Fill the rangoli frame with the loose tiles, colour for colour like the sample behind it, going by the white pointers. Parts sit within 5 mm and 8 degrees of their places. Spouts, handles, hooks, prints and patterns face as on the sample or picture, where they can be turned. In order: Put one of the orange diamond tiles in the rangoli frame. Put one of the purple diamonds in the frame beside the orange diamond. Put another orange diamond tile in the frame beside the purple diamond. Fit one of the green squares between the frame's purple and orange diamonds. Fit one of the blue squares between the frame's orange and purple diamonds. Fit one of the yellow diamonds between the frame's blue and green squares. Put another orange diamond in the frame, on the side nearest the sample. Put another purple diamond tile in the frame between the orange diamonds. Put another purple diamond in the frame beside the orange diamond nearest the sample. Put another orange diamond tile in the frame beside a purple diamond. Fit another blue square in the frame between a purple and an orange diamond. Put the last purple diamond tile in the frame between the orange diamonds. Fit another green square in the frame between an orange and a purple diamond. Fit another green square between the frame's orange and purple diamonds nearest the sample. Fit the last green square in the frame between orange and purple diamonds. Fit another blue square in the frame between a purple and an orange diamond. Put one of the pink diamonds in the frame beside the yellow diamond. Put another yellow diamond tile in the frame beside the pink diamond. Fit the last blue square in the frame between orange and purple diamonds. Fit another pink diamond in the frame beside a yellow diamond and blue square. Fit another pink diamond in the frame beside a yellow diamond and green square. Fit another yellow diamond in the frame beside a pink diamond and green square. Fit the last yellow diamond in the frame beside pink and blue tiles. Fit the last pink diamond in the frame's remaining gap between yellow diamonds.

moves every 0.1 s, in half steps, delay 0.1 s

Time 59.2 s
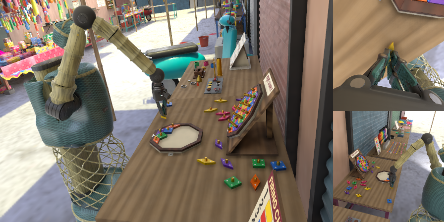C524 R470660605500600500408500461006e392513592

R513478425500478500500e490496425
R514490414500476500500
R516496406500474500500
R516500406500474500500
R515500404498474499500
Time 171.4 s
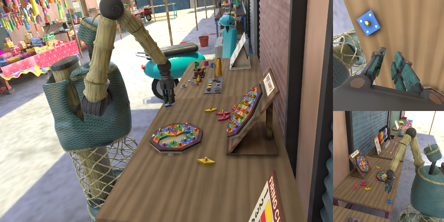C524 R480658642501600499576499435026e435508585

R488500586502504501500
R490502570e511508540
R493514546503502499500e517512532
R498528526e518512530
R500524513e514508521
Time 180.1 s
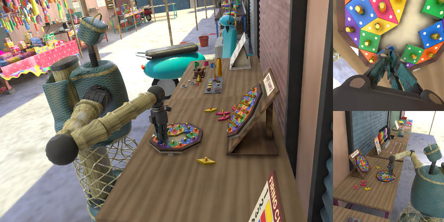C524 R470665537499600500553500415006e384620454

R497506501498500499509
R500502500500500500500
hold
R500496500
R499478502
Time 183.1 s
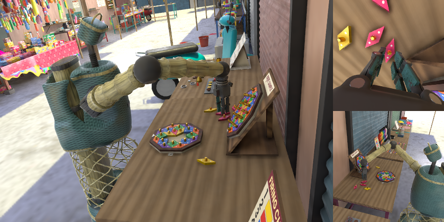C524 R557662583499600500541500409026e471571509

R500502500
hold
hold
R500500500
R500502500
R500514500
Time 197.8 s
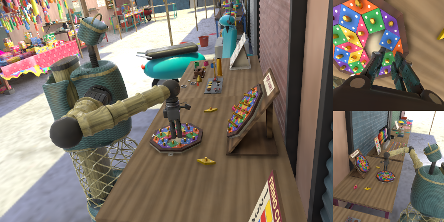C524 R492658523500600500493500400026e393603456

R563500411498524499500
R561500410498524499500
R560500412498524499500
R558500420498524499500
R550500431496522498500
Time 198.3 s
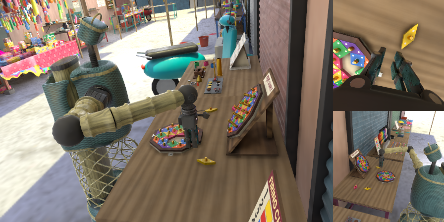C524 R509658498499600501470501405026e398599458

R541502445496520498500
R527514462498516499500
R516526479498512499500
R506524492e501510498
R503514499
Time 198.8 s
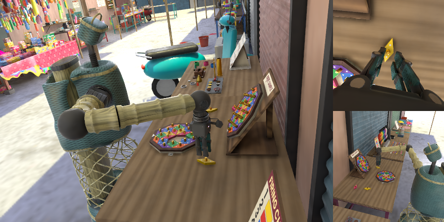C524 R517661486500600500456500410026e402597459

hold
hold
hold
hold
R502514505
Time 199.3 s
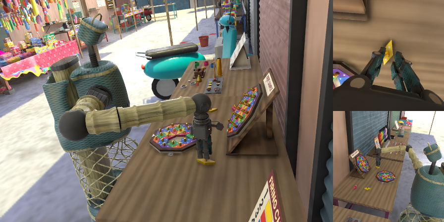C524 R518663486500600500456500410026e402597459

R502528508500498500500
R503528506
R501518503
R499506502
hold
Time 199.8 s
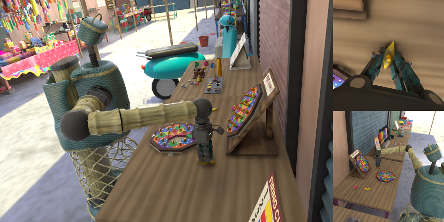C524 R518668487500600500457500410026e403598459

R501498503500500500474
hold
hold
hold
R500496500
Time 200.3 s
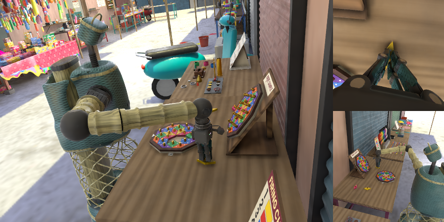C524 R518668487500600500457500410006e403597459

R500480500
R498460504
R492450519500502500500
R485452537500504500500
R478462559500506500500e494500499
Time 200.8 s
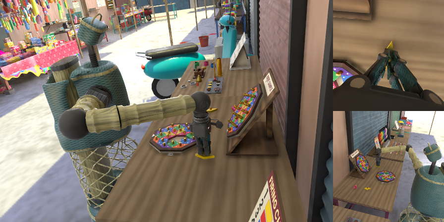C524 R517659491500600500456500410006e401595459

R471478575500506500500e496498500
R466490586500506500500e499494502
R462496593500508500500
R461500595502508501500
R463500596501508503500
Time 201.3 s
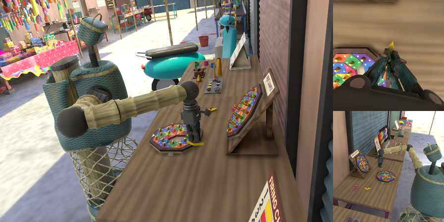C524 R507656514501600499450500414006e401593459

R463500596502508501500e515476510
R463500596502508501500e516478508
R465502583502508501500e518474512
R472504569502506501500e518476512
R481514549502504501500e516486508
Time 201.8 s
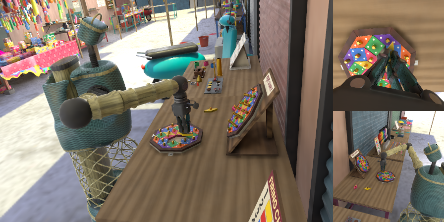C524 R498657537500600499444499417006e405586463

R489524528502504501500e512500502
R495526513e509504500
R500518504
R499510502
R500504500
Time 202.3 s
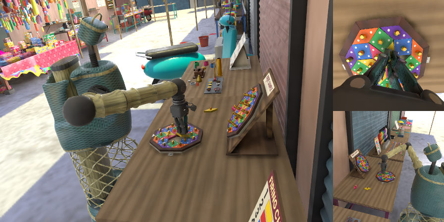C524 R496662541500600500442500418006e408586463

R500502500
hold
hold
hold
R500502500500502500500
R500504500500504500500
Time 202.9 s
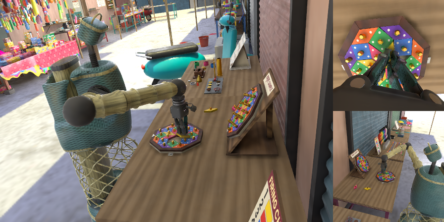C524 R496662541500600500442500419006e408586463

R499508502498504499500
R499510502
R502510501500502500500
R504508502
R502508501
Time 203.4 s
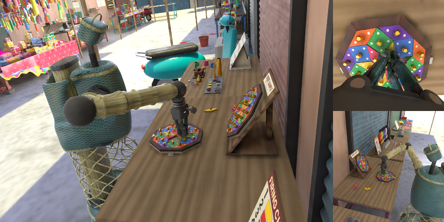C524 R497665541500600500440500420006e409586463

R501508503500500500510
R499504502500500500509
hold
R500500500
R500496500
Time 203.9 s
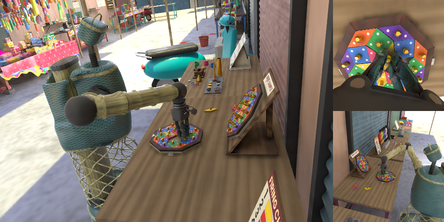C524 R497666541500600500440500420015e409586463

R499480502
R502462505500500500511
R511458517500494500500
R521468534500488500500e531470519
R533484554500484500500
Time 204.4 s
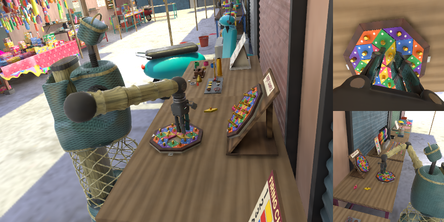C524 R499658545500600500443500418026e412581466

R541496567500480500500
R549500578500478500500
R552500585501478498500e587456558
R553500587503478499500e588466560
R554500585503478499500e586470564
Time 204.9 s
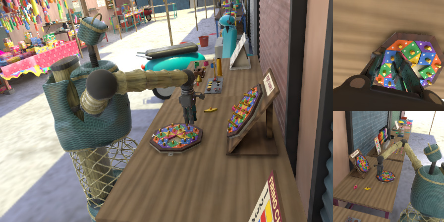C524 R512658565500600499461499408026e434567481

R553500587501480498500e582474566
R553500587501480498500e580480567
R554500585503478499500e577486568
R554500585503478499500e573492568
R552500585501478498500e570496569
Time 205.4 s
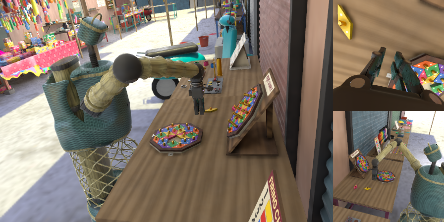C524 R527658588500600500480500402026e456562501

R552500585501478498500e567500570
R551500584501478498500e564504568
R549502578501478498500e558506565
R541500567503480499500e548508555
R533502554503482499500e537510545
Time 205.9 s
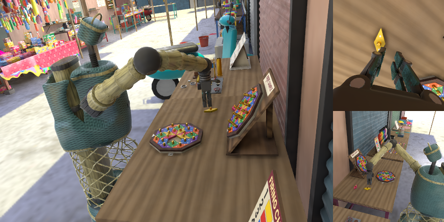C524 R540658610500600500500500400026e473563519

R522514535501484498500e528514528
R515524519501488498500
R507522508
R502512501
hold
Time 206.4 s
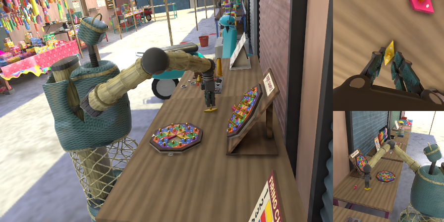C524 R543662615500600500509500400026e478566524

hold
hold
R499516502
R497530501500498500500
R498528499
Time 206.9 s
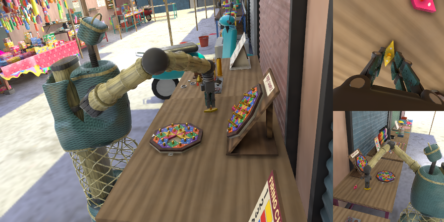C524 R543665615500600500510500400026e479566524

R499516497
R500508500e504510497
hold
hold
R499498502500500500474
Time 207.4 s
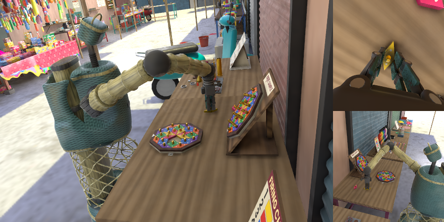C524 R543668615500600500510500401026e480568524

hold
hold
hold
R500496500
R500478500
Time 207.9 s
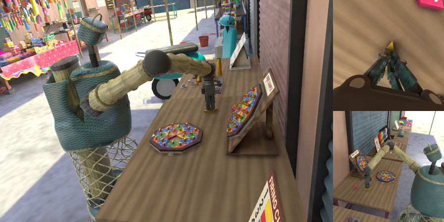C524 R543668615500600500510500401006e479568524

R496460498500498500500
R487452486500492500500e477484479
R474454468500488500500e468488463
R460466447500482500500e454492442
R445482432500476500500e447502429
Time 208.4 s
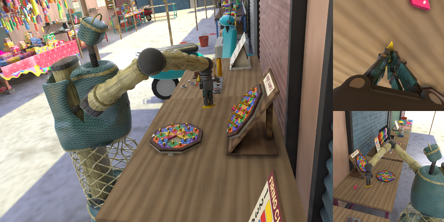C524 R538657608501600500519500402006e472564515

R437492423499476502500e438510420
R433498417499476502500e433514417
R431500416499476502500e429520417
R430500415499476502500e422524416
R430500415499474502500e419530418
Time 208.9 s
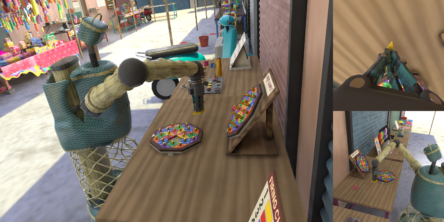C524 R520656586501600500541500409006e452569492

R431498413499474502500e413534420
R431498413499476502500e409540424
R431500416499476502500e405548427
R430498415499476502500e402556430
R430498415497476501500e398566432
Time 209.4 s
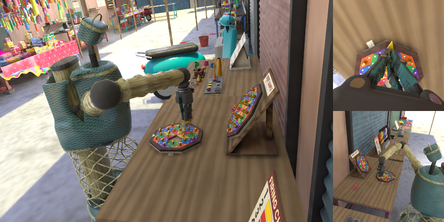C524 R501656563501600501561500421006e426581470

R430500415497474501500
R431500416499474502500
R438500424499476502500
R450506437499478502500
R466516457498484504500
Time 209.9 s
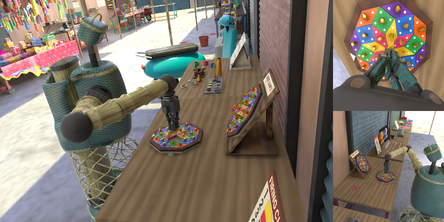C524 R484657542501600501578500437005e399603457

R479524475498488504500
R491522491497494501500
R498516499
R500510500
R500506500
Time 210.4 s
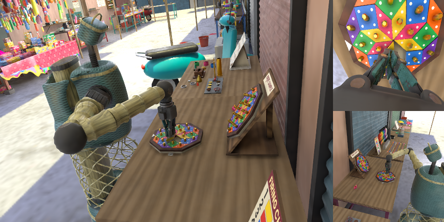C524 R481662539500600500581500441005e395609456

hold
hold
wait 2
R502504501
R502510501
R497514501
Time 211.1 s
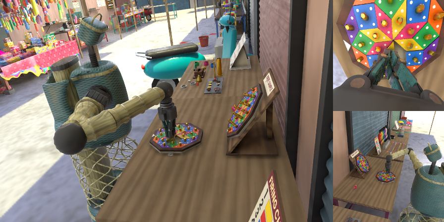C524 R481663539500600500581500441005e395609455

R496514500
R496512500
R497508501500500500510
R499504502500500500509
hold
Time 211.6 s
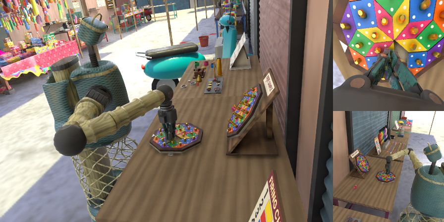C524 R480666538500600500581500441016e394610455

hold
R499496502
R499480502
R503462504500498500511
R516458513500496500500
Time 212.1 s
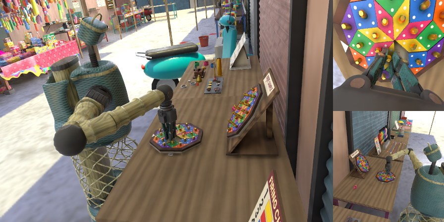C524 R480663539500600500581500441015e395609455

R534466525500496500500
R557482542500492500500
R571496554500490500500e590426534
R583500562500490500500e602428543
R590500566501490498500e606432552
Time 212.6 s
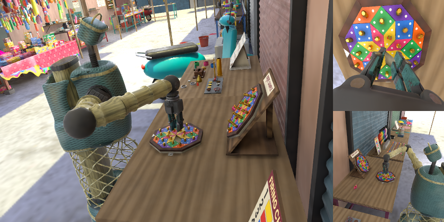C524 R494658548500600499585500447026e415590464

R590500568501490498500e605438558
R590502568501490498500e603450562
R591500567501490498500e600462564
R591500567501490498500
R590500568501488498500
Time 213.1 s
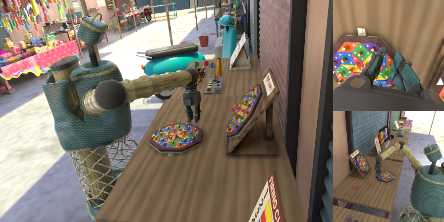C524 R519658566499600499589500455026e443577481

R590502568501488498500e588484569
R590502568501490498500e583494569
R591502567501490498500e580496572
R591500567501490498500e576500574
R591500567501490498500e572504574
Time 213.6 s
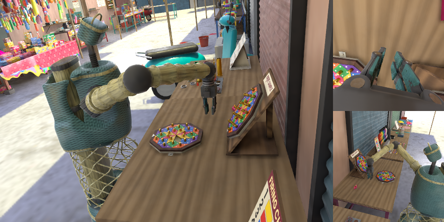C524 R543658585499600499594501465026e467574502

R590502566501490498500e567508574
R590500566502490496500e565510578
R588502565501490498500e562516578
R584502560501490498500e556518577
R572500552501490498500e546516567
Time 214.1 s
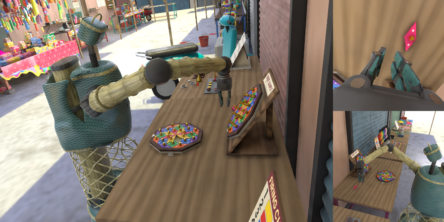C524 R568658603499600500597501474026e485577525

R556502539501490498500e534514555
R538510527499492497500e524516535
R524520515499496497500
R512518504501498498500
R502512501
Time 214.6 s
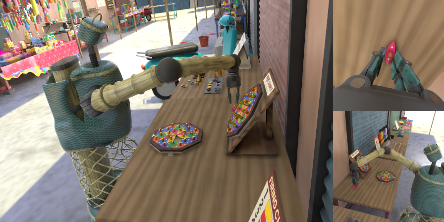C524 R579660611500600500598500481026e491582534

hold
hold
hold
R501516498
R501530498500498500500
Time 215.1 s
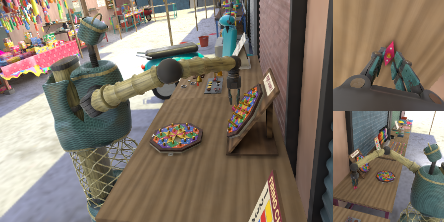C524 R580662611500600500598500481026e492582534

R500530500
R500518500
hold
hold
R500500500500500500474
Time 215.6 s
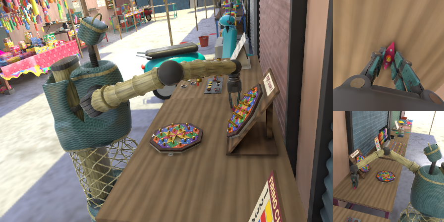C524 R580667611500600500598500482026e492584534

hold
hold
hold
R499496502
R499480502
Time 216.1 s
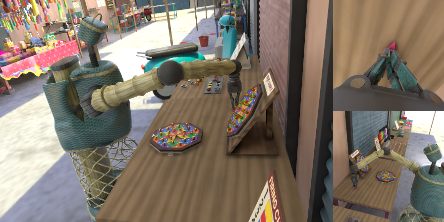C524 R580667611500600500598500482006e492584534

R498462499e493486496
R486450488500498500500e484480483
R470452475500496500500e473476465
R451466460500494500500e463478446
R437484448500492500500e456482434
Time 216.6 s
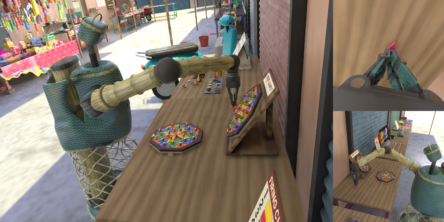C524 R575657607500600500599500484006e486578526

R427496441500492500500e448488423
R423498436499492502500e443494420
R419500434499492502500e438496420
R418500434499492502500e436498421
R418498432499492502500e432502423
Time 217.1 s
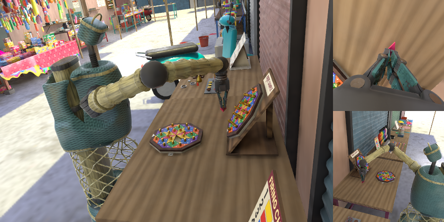C524 R554656590501600500600499492006e470576504

R418498432501492503500e429508424
R418500434501492503500e428510428
R419500434499492502500e424512430
R419500434499490502500e423520432
R418498434499490502500e418522434
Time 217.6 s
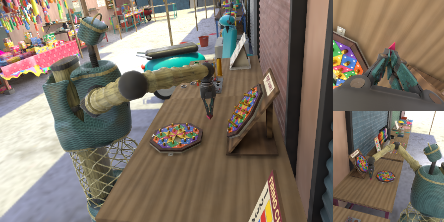C524 R532656572501600500600499500006e449580484

R418498432499492502500e414526436
R418498432499492502500e414534441
R418498434499492502500e408542440
R418500434499492502500
R418500434499492502500
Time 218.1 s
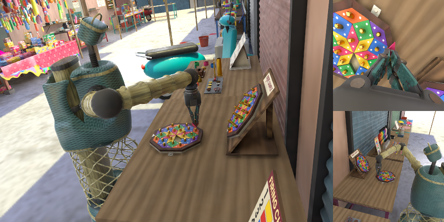C524 R510656554501600500600499508006e424590467

R421500435498492504500
R429502442498492504500
R442504451499492502500
R459514467499494502500
R476524481499496502500
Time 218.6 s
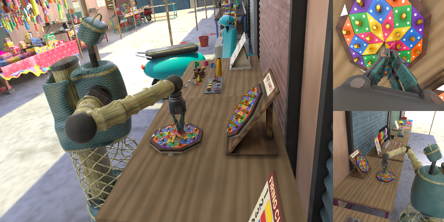C524 R491657539501600501599499515006e402604457

R491524491
R496516498
R498510499
R500506500
hold
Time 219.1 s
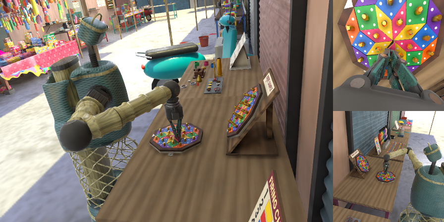C524 R489662537500600500599500517006e400607456

hold
hold
hold
R499502502500490500500
R499506502500482500500
R499508502500488500500
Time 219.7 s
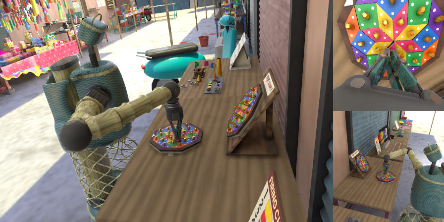C524 R489663537500600500597500523006e400607456

R500510500
R500510500
R501508498
R499508497
R500508500500500500510
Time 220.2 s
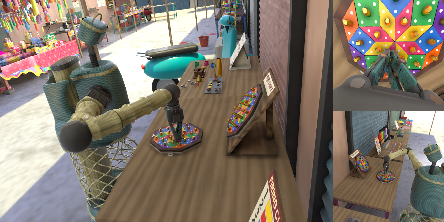C524 R489666536500600500597500525006e400608456

R500504500500500500509
hold
hold
R499494502
R501478503
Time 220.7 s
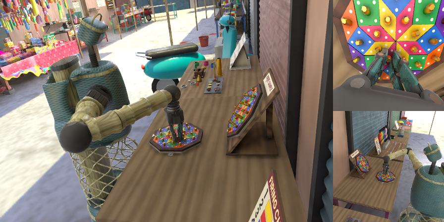C524 R489666536500600500597500525015e400608456

R500460500
R496454495
R493458487500500500540
R488454476500500500540
R484446466499500502540
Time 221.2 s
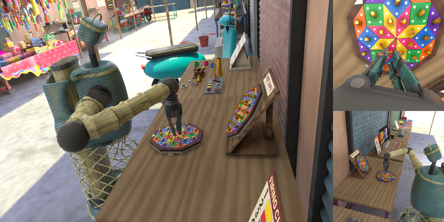C524 R487655533500600500597500525027e396608456

R481444458499500502540
R478448452500500500540
R474452443500500500540
R471454435499500502540
R470456429499500502520
